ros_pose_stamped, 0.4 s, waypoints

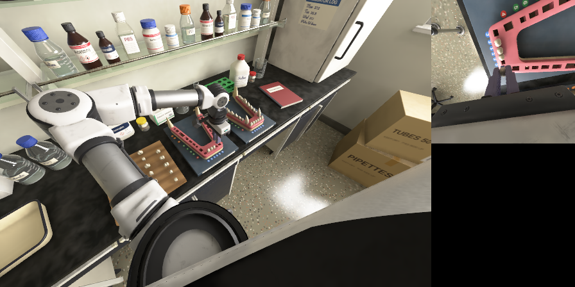R 626 -171 108, 0 0 -100, 95 30 0, 12. Base. Camera 240 -26 611, 57 -21 -79, -34 -94 0
pose: {position: {x: 0.6261, y: -0.1706, z: 0.1080}, orientation: {x: -0.591, y: -0.807, z: 0.001, w: 0.001}}
gripper: {position: 0.0117}
base: {forward: 0.0000, left: 0.0000, turn_left: 0.000}

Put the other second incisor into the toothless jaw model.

pose: {position: {x: 0.6267, y: -0.1712, z: 0.0942}, orientation: {x: -0.591, y: -0.807, z: 0.001, w: -0.001}}
gripper: {position: 0.0086}
base: {forward: 0.0000, left: 0.0001, turn_left: 0.000}
